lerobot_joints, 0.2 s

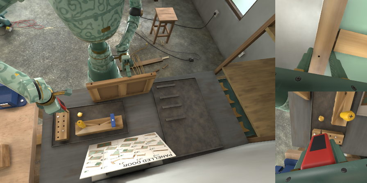R joints 69 73 -87 99 -123 92 -84, 380 -423 283, -8 4 -100, 99 -12 -8, 42. L joints 7 11 -58 87 76 37 8, 422 -38 234, 91 -43 0, 0 0 -100, 39. Torso joints 557. Base. Camera 743 -330 961, -27 34 -90, 62 78 11
{"right_j1.pos": 69.0, "right_j2.pos": 72.7, "right_j3.pos": -86.6, "right_j4.pos": 99.0, "right_j5.pos": -122.7, "right_j6.pos": 91.6, "right_j7.pos": -83.6, "right_grip.pos": 38, "left_j1.pos": 6.7, "left_j2.pos": 11.5, "left_j3.pos": -57.7, "left_j4.pos": 86.8, "left_j5.pos": 76.4, "left_j6.pos": 37.1, "left_j7.pos": 8.3, "left_grip.pos": 36, "t1.pos": 557.2, "forward.pos": 0.0, "left.pos": 0.0, "turn_left.pos": 0.0}

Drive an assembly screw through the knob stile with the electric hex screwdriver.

{"right_j1.pos": 63.6, "right_j2.pos": 79.6, "right_j3.pos": -87.4, "right_j4.pos": 101.5, "right_j5.pos": -122.0, "right_j6.pos": 81.4, "right_j7.pos": -86.2, "right_grip.pos": 30, "left_j1.pos": 6.3, "left_j2.pos": 11.4, "left_j3.pos": -57.2, "left_j4.pos": 87.2, "left_j5.pos": 77.9, "left_j6.pos": 36.4, "left_j7.pos": 7.0, "left_grip.pos": 27, "t1.pos": 557.2, "forward.pos": 0.0, "left.pos": -0.1, "turn_left.pos": 0.0}
